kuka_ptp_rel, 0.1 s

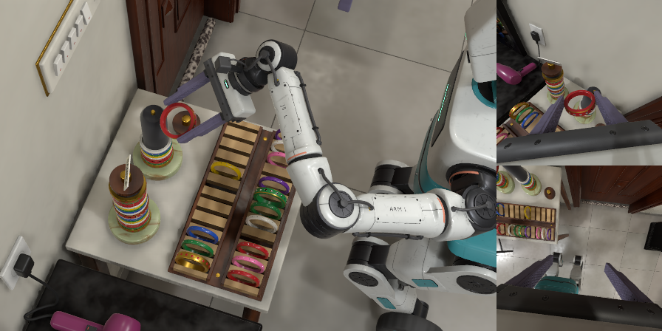R joints 150 12 -116 59 145 -113 45, 408 -109 397, 0 0 -100, 0 -100 0, 128. L joints 111 31 -91 85 61 -94 -85, 653 246 246, 63 36 -68, 64 -74 21, 74. Torso joints 215. Base. Camera 337 941 1531, 10 -45 -89, -94 -33 6

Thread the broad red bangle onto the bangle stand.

R: PTP_REL {A1 0.03, A2 0.23, A3 -0.01, A4 0.63, A5 0.01, A6 0.37, A7 0.21}
L: PTP_REL {A1 -0.21, A2 -0.16, A3 -3.28, A4 1.49, A5 -5.12, A6 3.59, A7 -0.61}
L: GRIP(64.9)
SET_torso({t1 1.9})
